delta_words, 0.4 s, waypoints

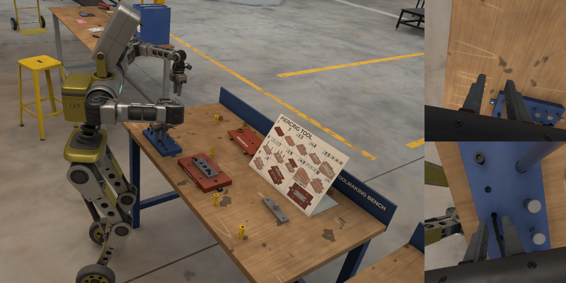R -168 978 1613, -9 99 14, 84 0 54, 22. L -110 841 1898, 0 100 0, 57 0 -82, 30. Base. Camera 1032, 5 51 86, 99 -10 0

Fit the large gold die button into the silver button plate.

R up 39 tipaway 0 L right 0 B500500500
